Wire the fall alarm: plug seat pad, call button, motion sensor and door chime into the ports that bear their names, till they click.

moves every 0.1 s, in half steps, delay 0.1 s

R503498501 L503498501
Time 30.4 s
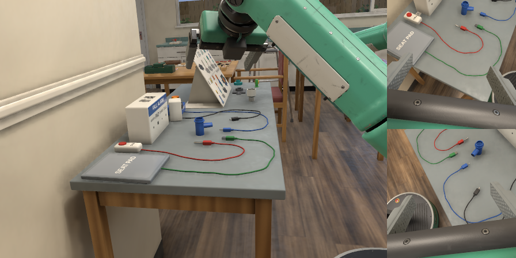C519 R563521565462567436415502553110e657541618 L513523416480563575598512516110e582551337

B499502505
B496507519
B492514537
B488519552
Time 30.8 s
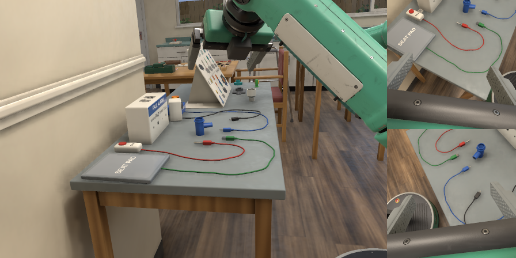C519 R560521561465567434413503549110e653541616 L515523410478563574597512519110e584551333

B486523562
B485524564
B486522560
B488517549
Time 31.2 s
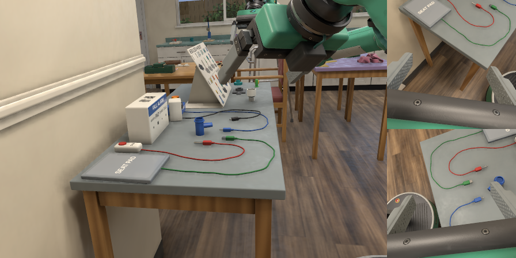C519 R544521523478567429405503531110e622541596 L529524366464563569592512538110e614551305

B493511533
B497505516
hold
hold
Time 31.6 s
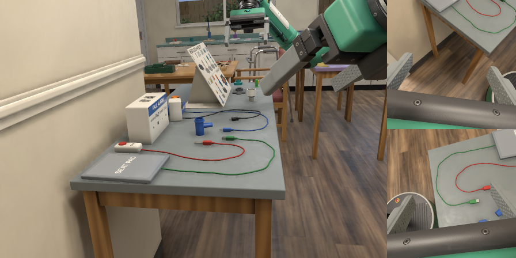C519 R541521512483567428403502526110e615541589 L536523355459563566589512543110e624551298

hold
L506498496
hold
hold
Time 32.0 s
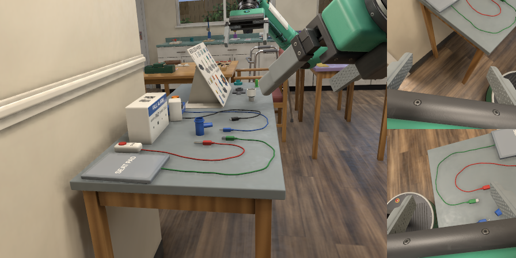C519 R540521512483567428403502526110e614541589 L536523355460563566589512543110e624551298

hold
R500508500500510500460
R500516496500520500460
R498526492500528500460
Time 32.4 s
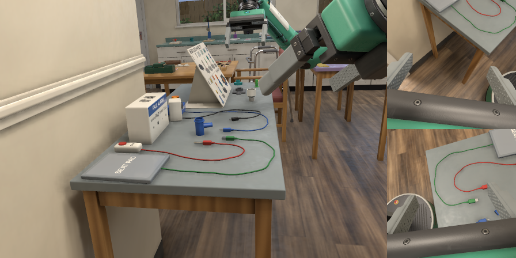C519 R540522512479567429405503530091e615541589 L535523355460563566589512543110e624551298

R496530490500534500460
R496534490502538498468
R496534492502538498500
R496534492502538500500
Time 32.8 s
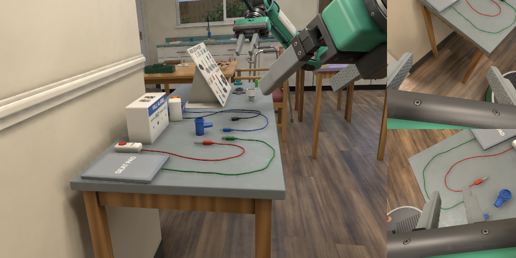C519 R539529510463568437415503553032e620544592 L535523355460563566589512543110e624551298

R496534494502538500500
R496534494502536500500
R496534492500536500500
R498534492500538500500
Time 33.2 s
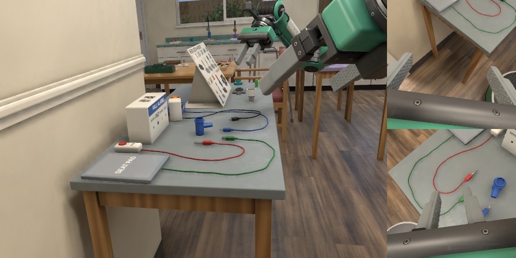C519 R537537508448569450432502573032e623546593 L535523355460563566589512543110e624551298

R498534492502538498500
R498532494502538498500
R498534494502538500500
R500534496500538500500
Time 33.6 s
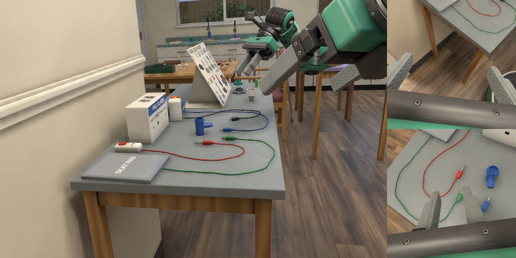C519 R536544506437570466455502589032e621548591 L535523355460563566589512543110e624551298

R500532496500536500500
R500530498502536498500
R500524498502538498500
R502518500502538500500
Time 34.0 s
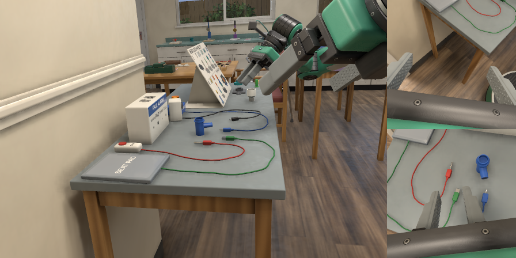C519 R536551505431571485480502598032e618553586 L535523355460563566589512543110e624551298

R502516502502538500500
R504514502502538500500
R504516500500536498500e466494473
R502526496500532498500e470482482
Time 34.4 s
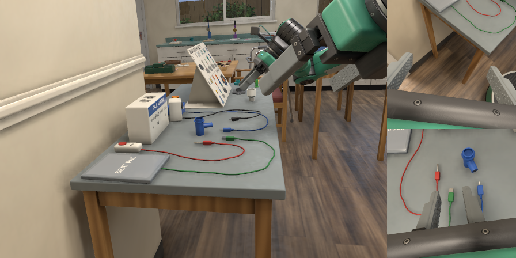C519 R536555505429571505508501600032e611556580 L535523355460563566589512543110e624551298

R502542492502528500500e474480486
R502568484502516500500e484480496
R502588478e494492498
R500580482e502510496
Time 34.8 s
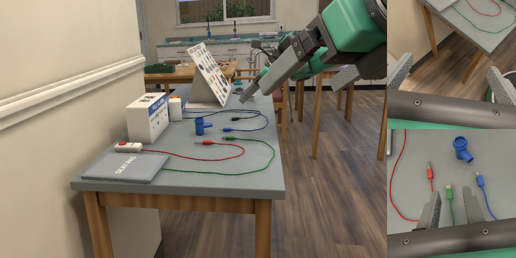C519 R536566502432571517524500597032e606552577 L535523355460563566589512543110e624551298

R502560486
R504532492
hold
hold
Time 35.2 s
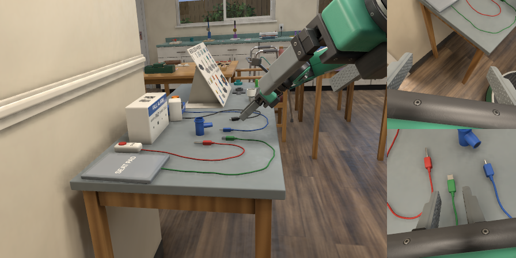C519 R535577500432571517523500597032e607554576 L535523355460563566589512543110e624551298

R502498502
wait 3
R504496504
hold
hold
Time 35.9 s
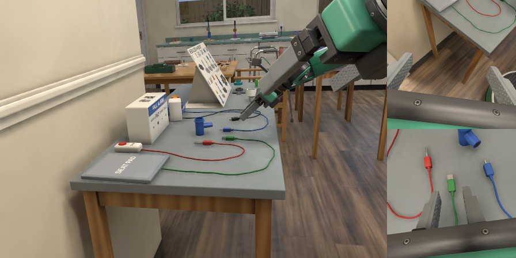C519 R536577500432571517523500597032e607555576 L535523355460563566589512543110e624551298

hold
R484514504500500500493
R466530507
R458544507
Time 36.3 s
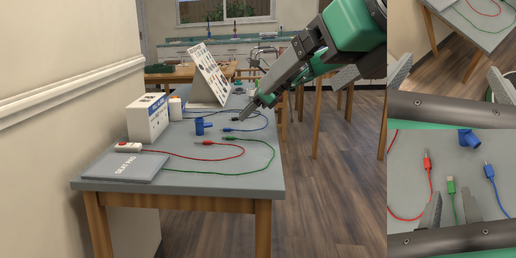C519 R533579500432571517523500597025e607555576 L536523355460563566589512543110e624551298

R460550507
R474550504
R490544502
R500526500
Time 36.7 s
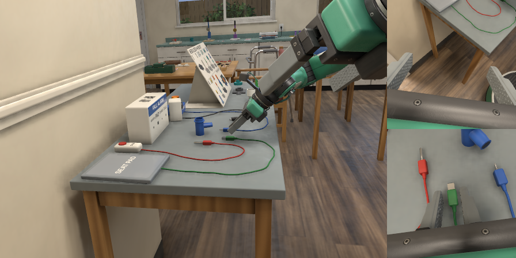C519 R526590501432571517523500597025e607558574 L535523355460563566589512543110e624551298

R502514502
hold
hold
hold
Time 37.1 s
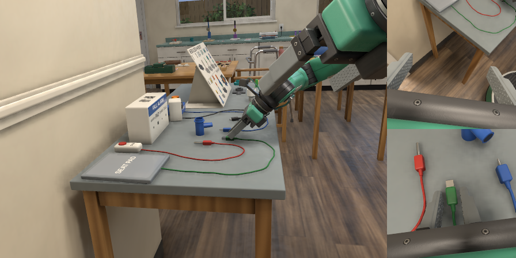C519 R526593501432571517523500597025e608560574 L535523355460563566589512543110e624551298

R502498500498500500475
hold
hold
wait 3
R502498502500500500510
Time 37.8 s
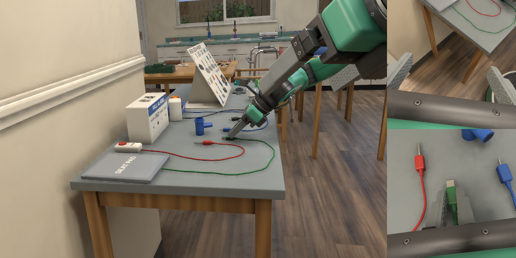C519 R526593501432571516523500597015e608560574 L535523355460563566589512543110e624551298

R502498502500500500507
hold
hold
R500502500
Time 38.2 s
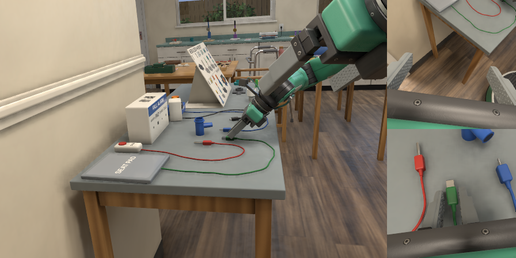C519 R526593501432572516523500597022e608560574 L535523355460563566589512543110e624551298

R498510502502500502500
R498514502
R498510502
R500504502
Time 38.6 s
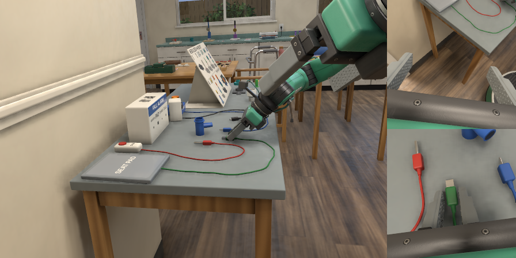C519 R525595501431571517523500597022e609561573 L535523355460563566589512543110e624551298

hold
R502500502500500500478
hold
hold
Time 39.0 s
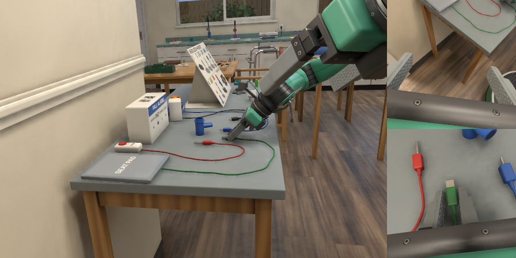C519 R525595501431571517523500597015e609561573 L535523355460563566589512543110e624551298

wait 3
R492482492
R478462484e468478481
R456442479
R438440483498500500500
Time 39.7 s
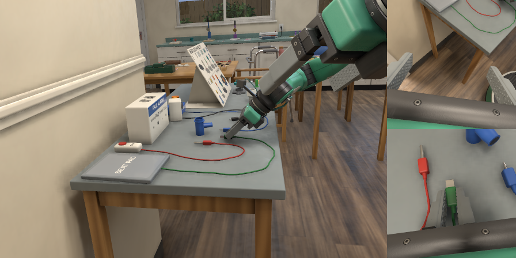C519 R522592500431571517523500597015e606560572 L535523355460563566589512543110e624551298

R424446495
R416454509
R410460517500500500500
R410466523
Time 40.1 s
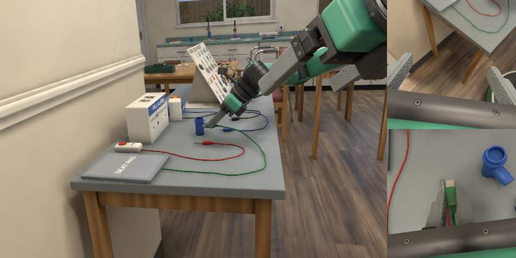C519 R507581498432571516524500597015e597553566 L535523355460563566589512543110e624551298

R421470537500498500500
R433478555500494502500
R447500569
R457522569498496502500
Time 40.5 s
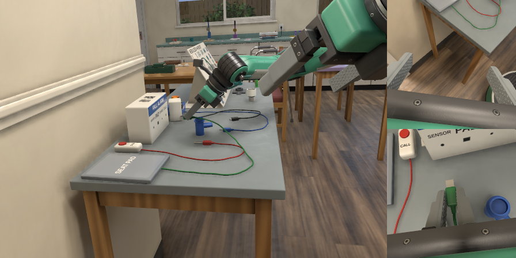C519 R489575505432572516522500598015e592547563 L535523355460563566589512543110e624551298

R465540555
R467544541500498500500
R468532527
R472516516
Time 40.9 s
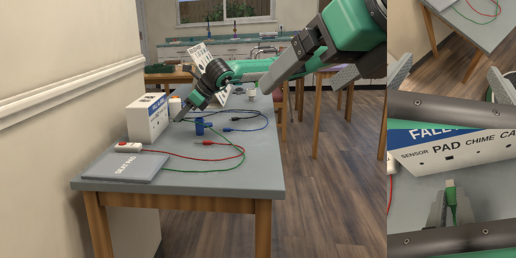C519 R481582517431571514520500598015e594549564 L535523355460563566589512543110e624551298

R484502508
hold
hold
hold
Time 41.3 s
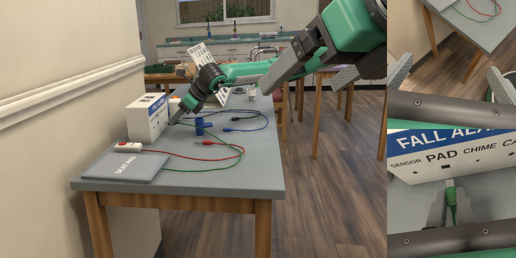C519 R476584519431571514520500598015e593549562 L535523355460563566589512543110e624551298

hold
hold
R502498500
hold
hold
R504498500
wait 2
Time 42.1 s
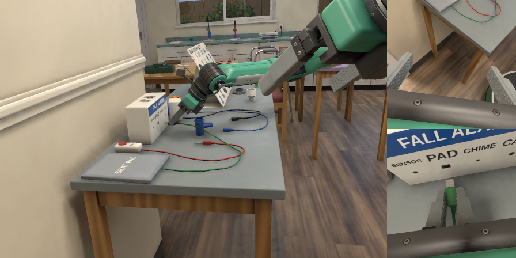C519 R476584519431571514520500598015e593549562 L535523355460563566589512543110e624551298

R500498502
R492496502
R484494502500498500500
R482494502
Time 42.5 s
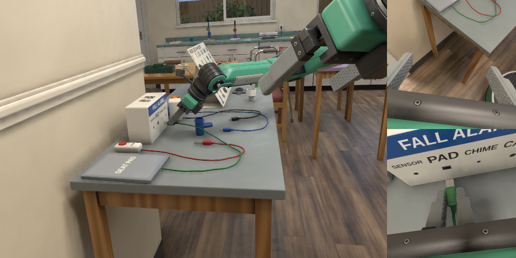C519 R475584519431571514520500598015e592548562 L535523355460563566589512543110e624551298

R484496504
R484498504
R484498504
R480498506500500502500
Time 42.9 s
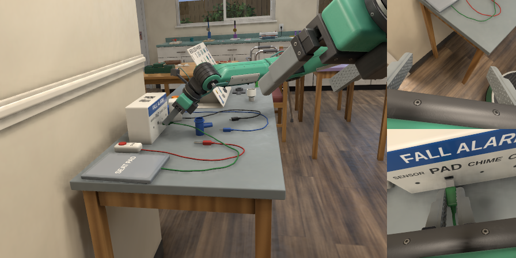C519 R471584520431572513519500598015e590547559 L535523355460563566589512543110e624551298

R478498506
R474500506
R470500508500500504500
R472500508
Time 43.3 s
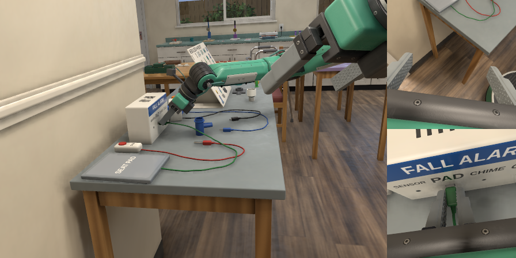C519 R468584520432572513519500598015e588546556 L536523355459563566589512543110e624551298

R482500506
R490500506
R498498504500500504500
R504498502500500502500
